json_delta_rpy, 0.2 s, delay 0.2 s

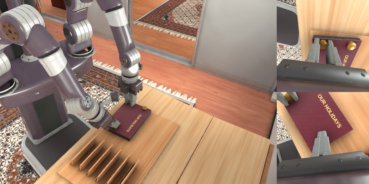R 438 57 48, 9 56 -82, 99 -16 0, 0. L 383 194 44, 0 0 -100, 99 11 0, 21. Base. Camera 922 -336 741, -52 56 -65, 73 69 1

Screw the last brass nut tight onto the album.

{"left": {"rotation": {"roll": -0.3, "pitch": -0.2, "yaw": -23.9}, "grip": 0.00}}
